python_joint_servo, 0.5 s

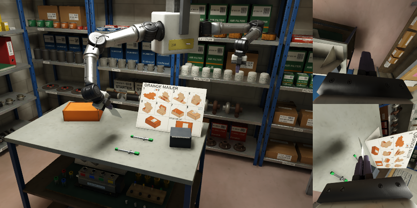R joints 55 83 -97 69 132 -86 -59, 275 -602 207, -34 62 -71, -35 62 71, 0. L joints 98 64 -113 133 82 -76 24, 370 276 343, 0 0 -100, 71 71 0, 0. Torso joints 584. Base. Camera 1506 -972 759, -81 44 -39, 48 88 2
right.servo_j([0.961, 1.443, -1.692, 1.206, 2.296, -1.509, -1.023])
right.gripper.move(0.000)
left.servo_j([1.715, 1.121, -1.972, 2.321, 1.431, -1.332, 0.419])
left.gripper.move(0.000)
torso.move(0.584)
base.move(0.000, 0.000, 0.000)

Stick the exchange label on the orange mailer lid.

right.servo_j([0.962, 1.442, -1.691, 1.205, 2.296, -1.510, -1.023])
left.servo_j([1.715, 1.122, -1.972, 2.322, 1.429, -1.332, 0.420])
left.gripper.move(0.002)
base.move(-0.080, -0.075, -0.312)
